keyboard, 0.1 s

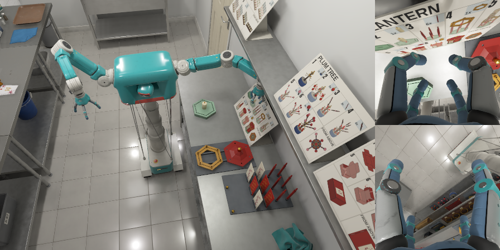R -626 1166 971, 0 100 0, 98 0 20, 126, tips 0 -73 123, 72 0 123, 0 72 123, -72 0 123. L 492 1288 1159, 0 100 -1, 66 -1 -75, 52, tips 0 33 123, 32 0 123, 0 -32 123, -32 0 123. Base. Camera 2451, 0 81 59, 100 0 0

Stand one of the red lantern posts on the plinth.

R> s1 L> x1 B 14 0 0.0
